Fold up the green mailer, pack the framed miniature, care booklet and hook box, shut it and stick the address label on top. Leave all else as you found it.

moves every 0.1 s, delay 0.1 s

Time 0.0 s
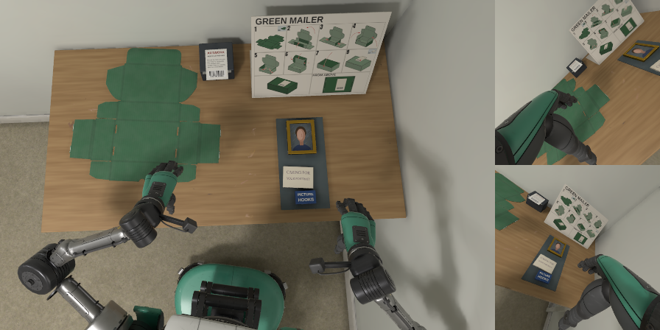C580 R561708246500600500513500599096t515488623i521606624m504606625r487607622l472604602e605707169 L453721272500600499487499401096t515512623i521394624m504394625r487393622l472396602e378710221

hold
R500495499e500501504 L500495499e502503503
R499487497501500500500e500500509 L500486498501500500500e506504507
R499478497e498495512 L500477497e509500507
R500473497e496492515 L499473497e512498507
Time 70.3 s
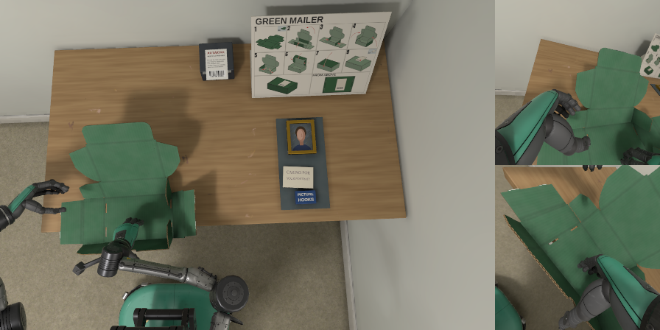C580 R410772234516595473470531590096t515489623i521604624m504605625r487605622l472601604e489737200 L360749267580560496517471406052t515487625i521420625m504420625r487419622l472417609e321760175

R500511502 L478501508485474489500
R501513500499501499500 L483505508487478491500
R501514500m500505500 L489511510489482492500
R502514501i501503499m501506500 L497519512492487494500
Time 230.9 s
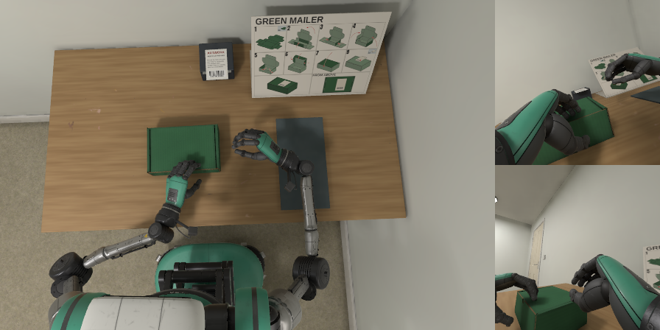C580 R495749307407536505473423559011t515535623i521560625m504564625r488563622l473565609e553765211 L461767288544569557504562422047t515485624i521422626m504422625r488421622l473420609e363767211

Ri500501500m500498500
hold
Lr499505500
Lr499506500
Rt500499501i500503501
Rt500490502i499513503m500493494r500496498l500499500 Lr499507500
Rt500474502i497529502m501482476r501482484l503488494
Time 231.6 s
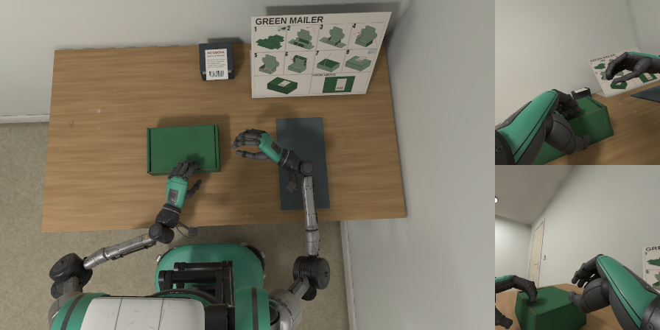C580 R495749307407536504473423559015t515532624i521562625m504562625r488562621l473564609e553764211 L461767288544569558504563422047t515485624i521422626m504422625r488419621l473420609e363768210

Rt500463499i496537498m502482460r502476465l506477479 L500503501
Rt500466497i495531496m502490463r503482455l507476461 Lr499508500
Rm501500474r501497464l502488461
Rt500490498m500501488r500503480l500498474
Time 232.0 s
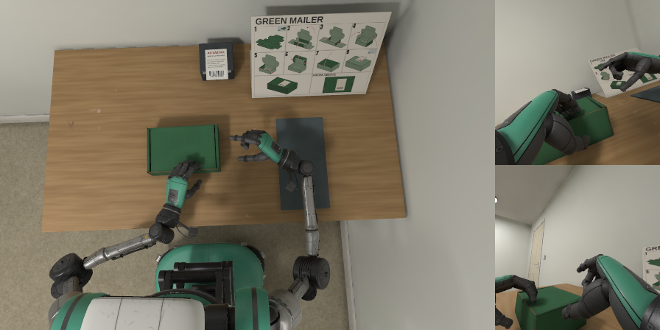C580 R495749307407536504473423559058t515498625i517599626m506542587r490538588l478541588e553764211 L461767288544569558504563422047t515485624i521422626m504422625r488419622l473420609e363768210

Rm500500494l500500491 Lr500508499
Rr500500497l501500498
Rl501500498 Lr500509499
R494499513502507498500t500505501i499489501r500500498l500501497 L500496501498500500500t500494500i500505500m500506500r500502500l500505500
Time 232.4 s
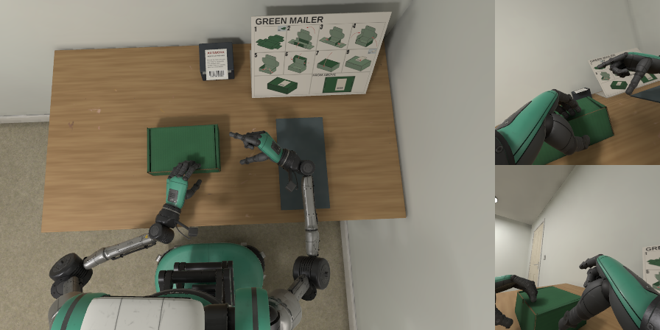C580 R495749307407536504473423559072t515488623i516605624m506543575r490541567l479538563e553764211 L461767288544569558504563422047t515485624i521422626m504422625r488420622l473420609e363768210

R484498535505519494500t500511501i499484501r500500499e493501508 L499483501498501500500t500489500m500511500r500501500
R477498550507526492500t500516501i500484501e488502513 L493474505498506503500i500506500m500505500r500499500l500505500
R476499554508528491500t500513500i500487500e484502517 L484476510498513508500t500496500i500506500m500505500l500505500
R478503551508526492500t500512500i500487500e481502519 L476483515497520513500t500501500i500501500m500501500r500501500l500506500
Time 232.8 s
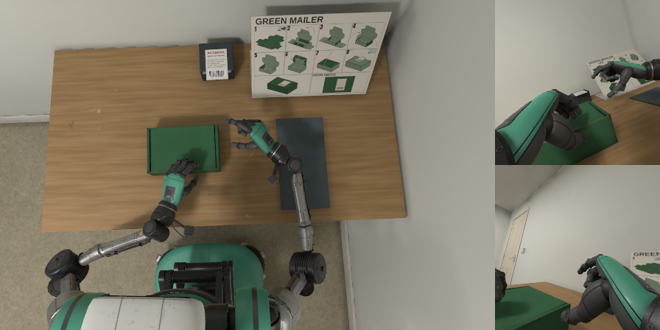C580 R489749323414542531483421559050t515501624i515589625m506543575r490541566l479539560e550765214 L459761290544572554497561421031t515475625i521428626m504430625r488421622l473425609e361765213

R482506546507522494500t500513500i500487500 L472486518496524516500t500495498i500504499m500504499r500501500
R486509538505516495500t500513500i500488500 L471488518496525516500t500498500i500502500m500502500r500502500l500502500
R490511530503511497500t500511500i500495500 L473489517497523514500t500496499i500504499r500507500
R493512526502509498500t500509500i500495500 L475490516497520513500t501491498i500506499m500502499r500510500
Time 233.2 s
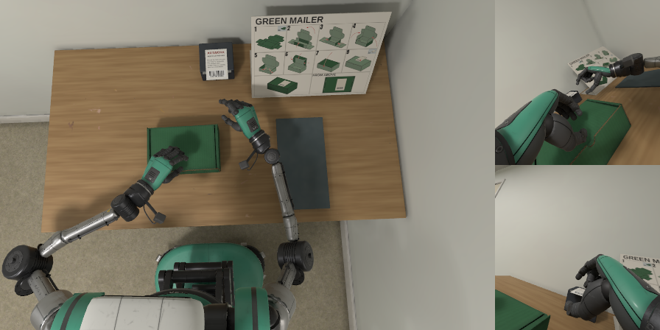C580 R482752342430545555492417556028t515516624i515573625m506543575r490540566l479539560e541766222 L448756296542584535459552425025t515473624i521432625m504433625r488422622l473430609e345742220

R495513524502508498500t501503499i501494499m500500499l500500499 L476491516497519512500t500501500i500501500m500499500r500508500
R495513523502506498500t500498500i500499500m500501500 L476491516497519512500i500499501m500499500r500505500e498474508
R494513523501506498500t500502500i500499500 L476491516497519512500i500497501m500499501e504488510
R493514526502507497500t500509499i500493499m500500499r500500499 L476491517497522514500
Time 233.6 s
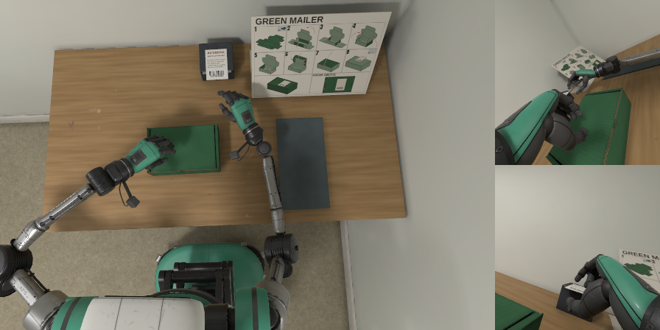C580 R480757353436544563495416554022t515520624i515570625m506543574r490540566l478539559e530767228 L437753303534592521432539438024t515472624i521434625m504432625r488432622l473430609e340725223

R493515527502507497500t501521496i502481495m500500497r500500497l501500498 L473490519496525516500
R494511517t500501500i500501500m499500500r500499500l501500501 L471488519496527517500
R498504506500502500500m500500501r500500501 L471489519496527517500
Rm500500502 L472489519497527517500
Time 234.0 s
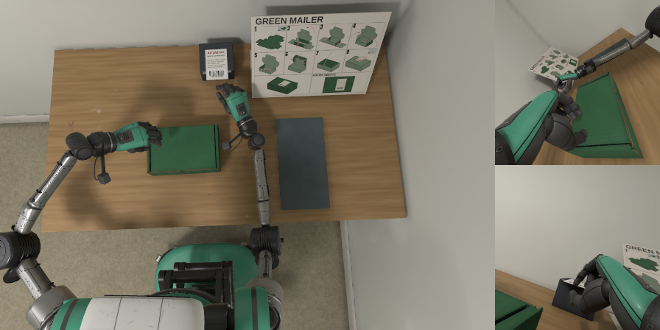C580 R478762362442545568497415553007t515531623i516562623m506544573r490540565l479539559e518765234 L425749310517598506408519466026t515474624i521433626m504433626r488432622l473430609e347722231

R501500499500501500500 L474491517497525516500
L483495510498516511500
R500500500
L498500500500501502500
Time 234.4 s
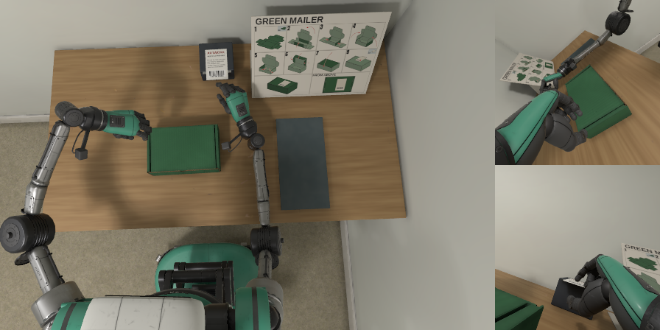C580 R478762362443545569497415553018t515524624i515570625m506543574r490540566l479539560e518765234 L416746315501600500400501494026t515474624i521433626m504433626r488432622l473430609e359716243

hold
hold
hold
hold
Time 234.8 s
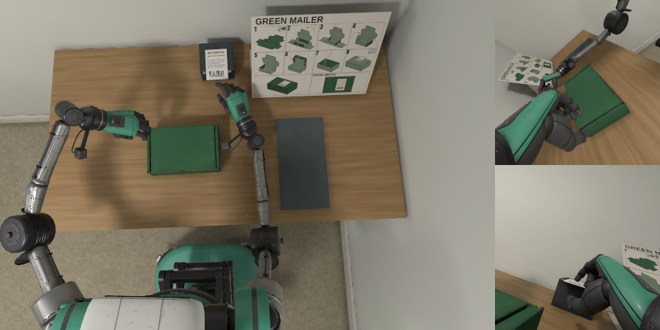C580 R478762361443545569497415553018t515524624i515570625m506543574r490540566l479539560e518765234 L415746315500600500400500494026t515474624i521433626m504433626r488432622l473430609e360715243

R500500512t500504500i499497500
R499500523
R497499525t500504500i500497500
R498500522t500503500i500496500
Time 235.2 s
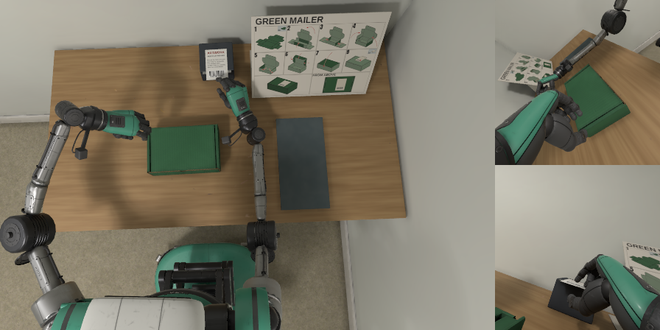C580 R478762368442545569497415553014t515527624i515568625m506543574r490540566l479539560e514761239 L415746315500600500400500494026t515474624i521433626m504433626r488432622l473430609e360715243

R499500518t500503500
R498499515t500503500i500496500
Rt500503500i500496500
R499499503t500503500i501496500
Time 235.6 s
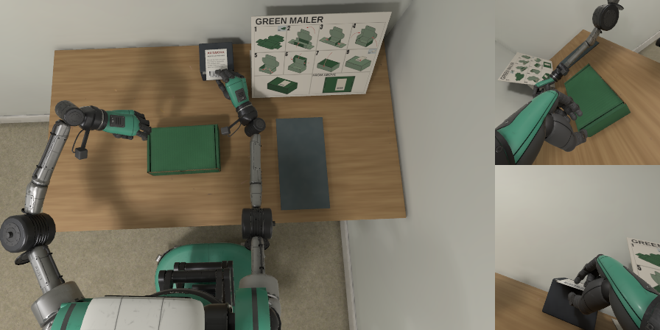C580 R477762375442544569498415553009t515530624i515564625m506543574r490540566l479539560e509748248 L415746315500600500400500494026t515474624i521433626m504433626r488432622l473430609e360715243

Rt500503500i501496500
Rt500503500i501496500
Rt500503500i500496500
Rt500503500i500496500
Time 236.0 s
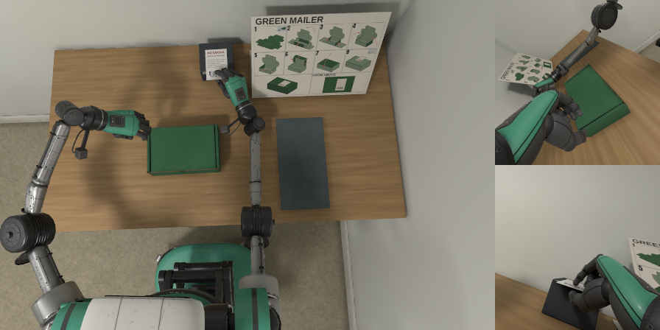C580 R477762375443545569497415553003t515534624i516559625m506543574r490540566l479539560e509746249 L415746315500600500400500494026t515474624i521433626m504433626r488432622l473430609e360715243

Rt500503500i500496500
Rt500503500i500501500
Rt500503500i500501500
Rt500504500
hold
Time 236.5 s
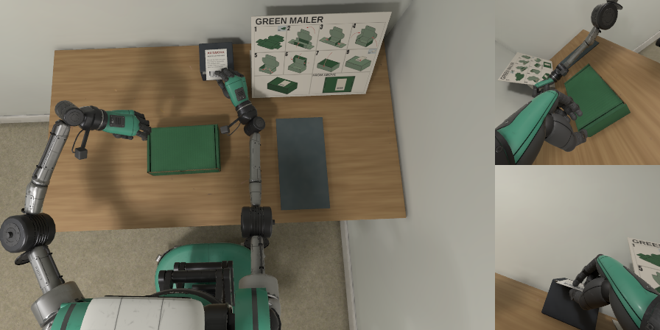C580 R477762375443545569497415553000t516538624i516558626m506544574r490540566l479539560e509746249 L415746315500600500400500494026t515474624i521433626m504433626r488432622l473430609e360715243

Rt500504500
R500498500
R501490499503500500500t500506498i501492498m500500499r500500499l500500499
R501481497505500500500t501512494i502485494m500500497r500500497l500500497
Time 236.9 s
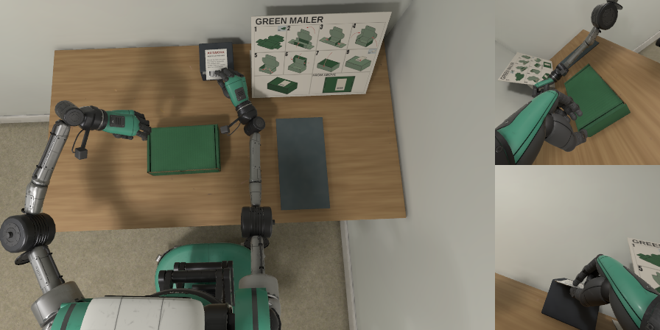C580 R477762375443544569497415553000t516541624i516558626m506544574r490540566l479539560e509746249 L415746315500600500400500494026t515474624i521433626m504433626r488432622l473430609e360715243

R501474494507500500500t502517492i504480492
R501471491508500501500i503483492m500500497r500500497l501500497
R500469488508500501500t501517493i500483492m500500497r500500497l501501497e506517489
R498470484507500501500t504513494m500500497r500500497
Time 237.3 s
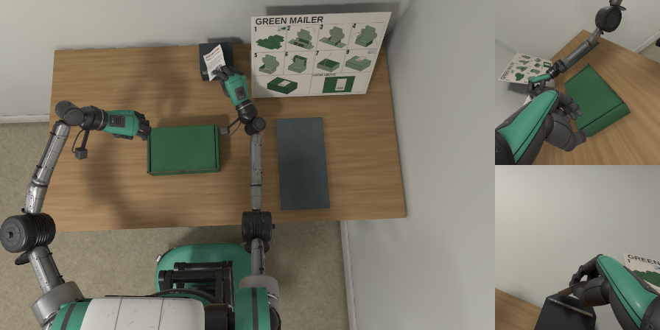C580 R477751373443537573498410544000t512547621i521551624m506544571r490540563l479539557e510752246 L415746315500600500400500494026t515474624i521433626m504433626r488432622l473430609e360715243

R494476475506500500500t509510496i500489495m500500497r500500497l500500498
R490484465505500500500t510512495i500487494m500500497r500500497l500500498
R485491456t511514494i501486493m500500497l500500498
R483495450502499501500t513515494i503487494m500500497r500501497l500501498e519530462
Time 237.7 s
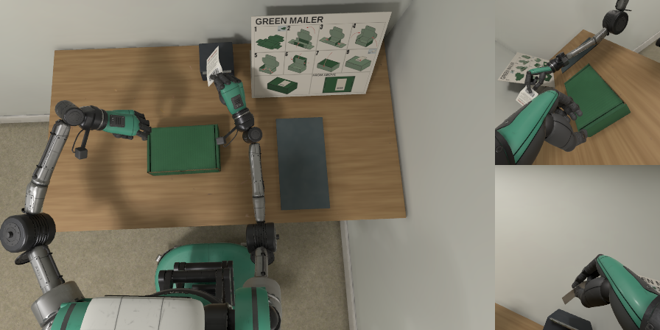C580 R474742361443532576497407537000t509546621i517551624m506544567r490540559l479540554e514762237 L415746315500600500400500494026t515474624i521433626m504433626r488432622l473430609e360715243

R481498447502499501500m500500497l500501498e522526462
R481499446503499501500e524520463
R481499446t505513494i499485493m500501498r499501499l500501499e528513466
R481499446502499500500e532506470
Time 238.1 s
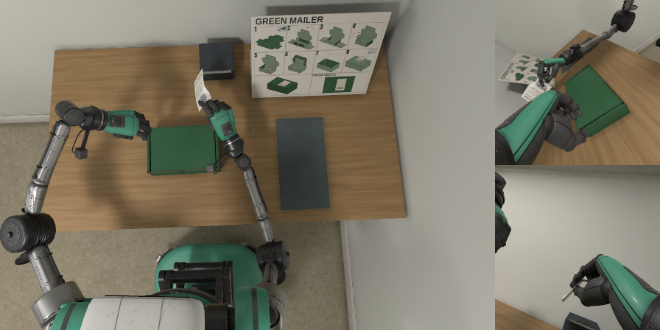C580 R466741339442529576498406534000t513547621i522551624m506544564r491541557l479541551e524773221 L415746315500600500400500494026t515474624i521433626m504433626r488432622l473430609e360716243

R481499446502500500500
R481499447502500500500i498492496r500502499
R481498447502499500500
R482499451t505504499i499497498e511503476
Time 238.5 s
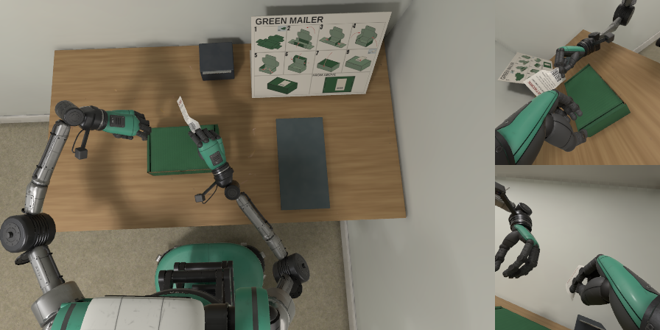C580 R458741316443527577498405532000t512555618i521541620m506545563r490542556l478542551e538774210 L415746315500600500400500494026t515474624i521433626m504433626r488432622l473430609e360716243

R489499469501500500500e503504483
hold
hold
Rt507505498i500496498
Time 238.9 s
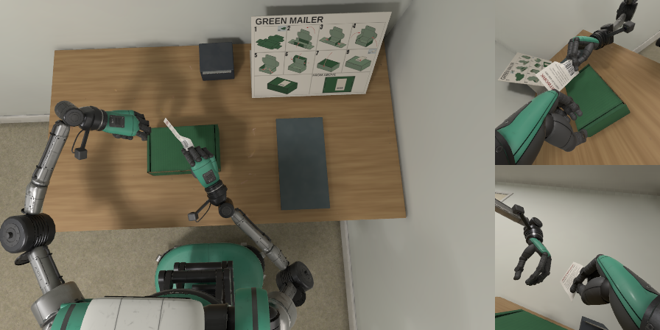C580 R454741305442526577499405531000t510555618i520541620m506545563r490543556l478542551e541775203 L415746315500600500400500494026t515474624i521433626m504433626r488432622l473430609e360715243

hold
Rt507502500i499499500
R499498500497501502500t505494503i497508503m500500499l500500499
R498497500490503507500
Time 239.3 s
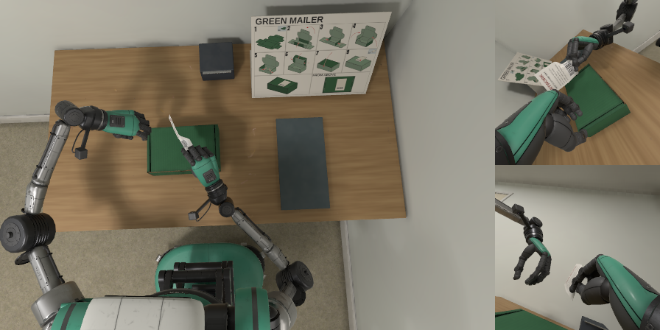C580 R454741305442526577499405531000t510555618i520541620m506545563r490543556l478542551e541775203 L415746315500600500400500494026t515474624i521433626m504433626r488432622l473430609e360715243

R498496500485505510500i498505502
R498496500483506511500t508498502i499503502
R497496500482506511500t508500501i499501501l500500501
R497496499482506511500t509503500i500499500m500500501
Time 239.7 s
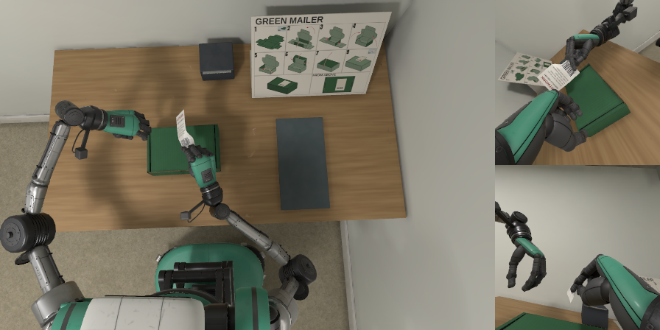C580 R454739305443534575515415550000t507552619i519543621m506546562r490543556l478542550e543772209 L415746315500600500400500494026t515474624i521433626m504433626r488432622l473430609e360715243

R497496499484506511500t509505499i500498499
R498497500485507511500t510506498i501497498
R498496500486507512500t510507498i501496498
R498497500487507512500i501496498
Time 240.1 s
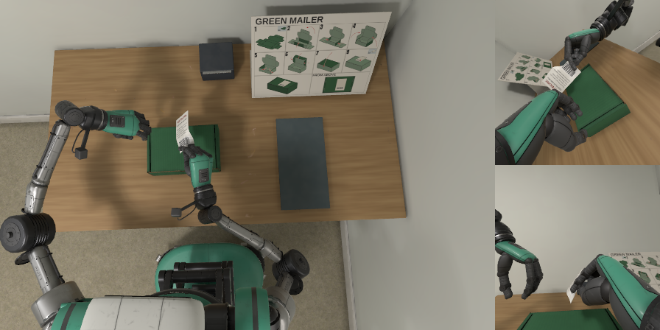C580 R453738305443542571534433566000t507552619i519542620m506546563r490543556l478542551e538773213 L415746315500600500400500494026t515474624i521433626m504433626r488432622l473430609e360715243

R497498500488508512500t509508497i500495497
R498498500489509512500
R498499500490509512500
R498499500491508512500i499497499
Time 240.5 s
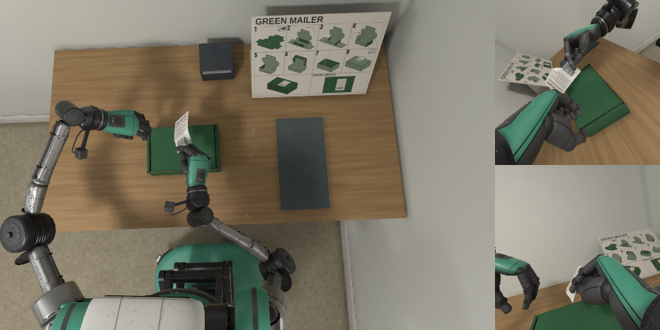C580 R452738305443543570552452571000t510554619i521540619m506546563r490543556l478542551e527776214 L415746315500600500400500494026t515474624i521433626m504433626r488432622l473430609e360715243

R498499500490508512500i498498499e480501506
R498499500490508512500
R498499500490509511500i499496498e478499507
R498499500490509511500i501494497
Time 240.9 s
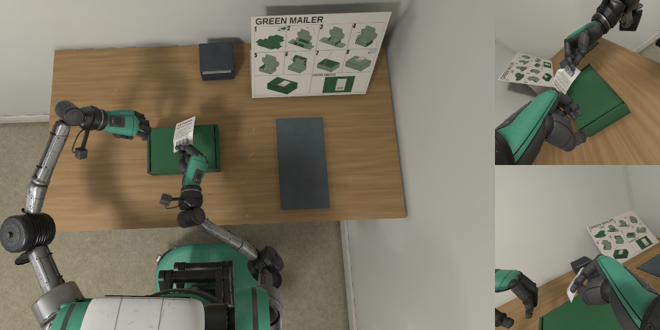C580 R451738305444543571567473570000t507554618i519542620m506546563r490543556l478542551e518777215 L415746315500600500400500494026t515474624i521433626m504433626r488432622l473430609e360715243

R498498500492506509500
R499499500496503505500
hold
hold
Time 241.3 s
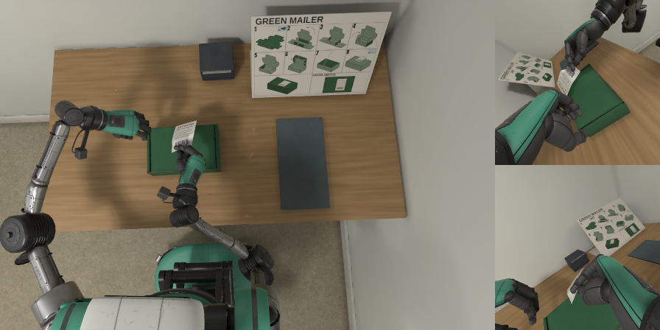C580 R450737305444544571574487566000t507554618i519541620m506546563r490543556l478542551e510777216 L415746315500600500400500494026t515474624i521433626m504433626r488432622l473430609e360715243

R501506498500501503500
R501513497499502507500
R501516496499502509500
R501515496499502509500
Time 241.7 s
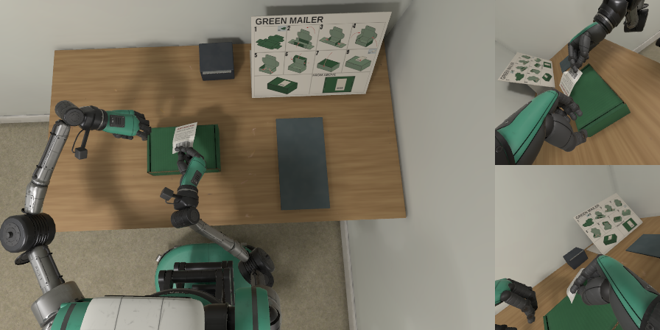C580 R451741305443541571576492565000t507554618i519541620m506546563r490543556l478542551e510778213 L415746315500600500400500494026t515474624i521433626m504433626r488432622l473430609e360715243

R501515496499502509500
R502515497498502508500
R501509498
R500503499
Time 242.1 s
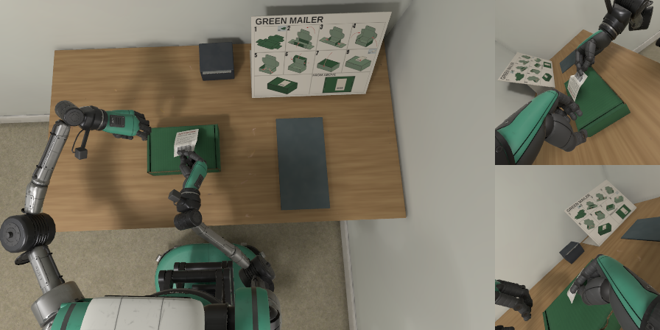C580 R451747304440535572578503563000t507554618i519541620m506546563r490543556l478542551e510781207 L415746315500600500400500494026t515474624i521433626m504433626r488432622l473430609e360715243

hold
hold
R500506499499499498500 L513503501t500496501i500505500m500505500r500504500l500505500
R500512498498498496500 L525506501
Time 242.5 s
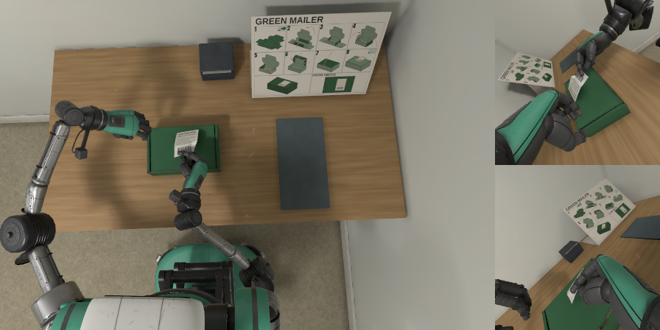C580 R451747303440535572578503563000t507554618i519541620m506546563r490543556l478542551e511781206 L416746315500600500400500494026t515474624i521433626m504433626r488433622l473430609e360715243

R501514497498498496500 L531507501t500496500
R501511497497498496500 L531506501t500494498i500504499m500503499e513499507
R499510496497498496500 L530507501t500499500i500500499m500500499
R499508496497498496500 L530507501i500499500
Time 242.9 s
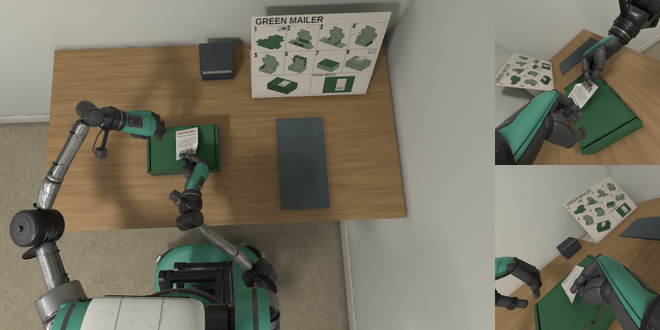C580 R451753302441542569576501565000t507554618i519541620m506546563r490543556l478542551e513781205 L428749316500600500400500494014t515468624i521439625m504438625r488436622l473435609e365716246

R500506497498499497500 L530508501m500499501
L528506501
L518504501
R500499500
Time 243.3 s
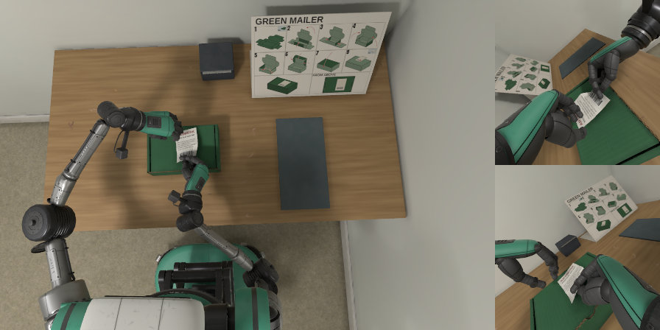C580 R451755301441545567575500566000t507554618i519541620m506546563r490543556l478542551e514781205 L440752317500600500400500494017t515469625i521437625m504437626r488436622l473435609e372717249

hold
hold
R500500499500502500500 L510501500
R499499498500505500500 L520502501
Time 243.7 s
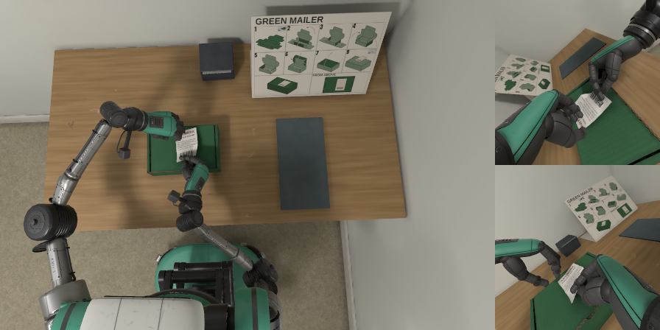C580 R451755301441545567575499566000t507554618i519541620m506546563r490543556l478542551e514781205 L441753317500600500400500494017t515469625i521437625m504437626r488436622l473435609e373717250

R499500498500506501500 L525503501
R499500498500506501500 L523502501
R499500498500506500500 L515501500
R499499498500505500500
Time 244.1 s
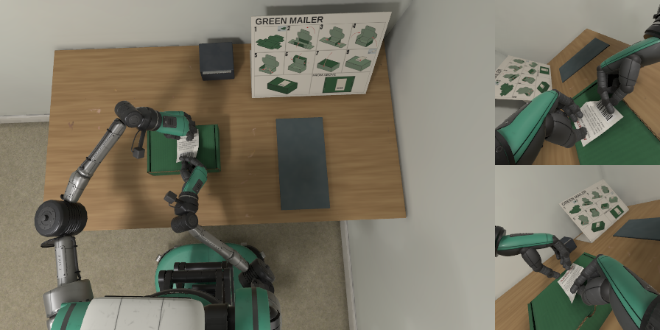C580 R451755301447545572581500559000t507554618i519541620m506546563r490543556l478542551e510781204 L451754317500600500400500494017t515469625i521437625m504437626r488436622l473435609e379718252

R499499499500503500500
hold
hold
hold
L502509500e499501500
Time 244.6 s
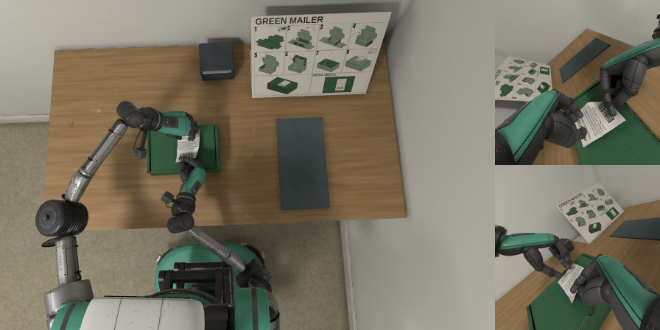C580 R451755301450545574583500556000t507554618i519541620m506546563r490543556l478542551e508781204 L451754317500600500400500494017t515469625i521437625m504437626r488436622l473435609e380718252

L503518500
L503522500
L503520499
L502513499
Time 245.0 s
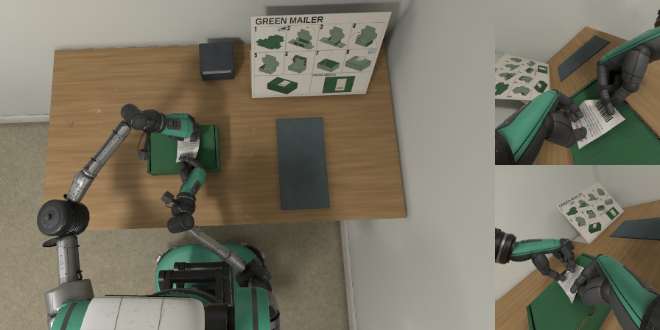C580 R451755301450545574583500556000t507554618i519541620m506546563r490543556l478542551e508782204 L452760317500600500400500494017t515469625i521437625m504437626r488436622l473435609e380720252

Lm500499500
L500505500m500498501
Lm500497501
hold
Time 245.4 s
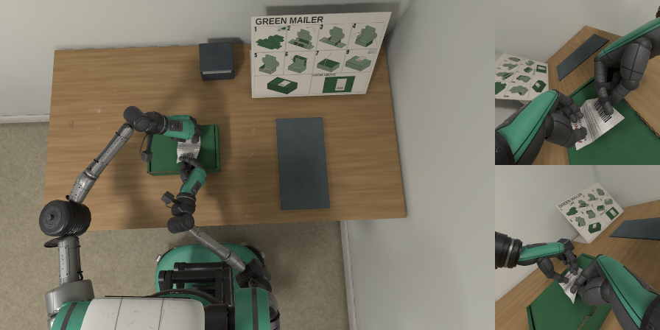C580 R451755300450545574583500556000t507554618i519540620m506546563r490543556l478542551e508782204 L453762317500600500400501494016t515469625i521438625m504439625r488436622l473435609e380721252

Rt509502500i500501500m500500502r500499502l501500501 Lt500499499
R501500500t507491504i498510504m500498506r500497506l501499503 Lm499496501
Rt507484506i497516506m500498507r500497508l501498507 L499505500i500498501
Rt508482506i497518506r500498508l501498506
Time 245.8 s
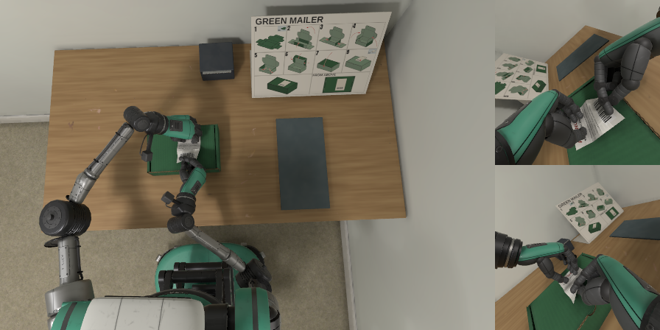C580 R451755300450545574583501556000t506553619i519541620m506546564r490542558l478541552e508782204 L453762317500600500400500494015t515469624i521438625m504439625r488436622l473435609e380721252

Rt508482506i496519506r500500506
Rt512486504i498513503m500500503r500500504l500499502 Lm500498501
Rt510488502i498508501m500500503 Lt500500501
Rt510488501i499506500r500501500l500500501 Lt500498500i500501500m501500500
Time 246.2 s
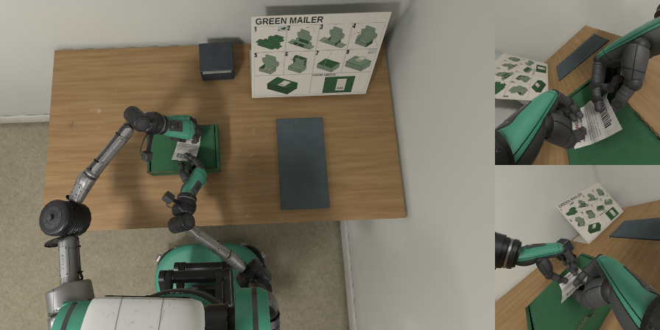C580 R451755301450545574583500556000t512538624i515560626m506544570r490540566l479539558e508782204 L453762317500600500400500494017t515469624i521438625m504436625r488436622l473435609e380721252

R499498499t507489501m500500502r500500499 Lt501493499i500504499m500502500
Rt505488501i499504499m500500502
R500498498t502490500i499503499 Lt499496499i500502499
Rt501490500m500499501 Li500499500
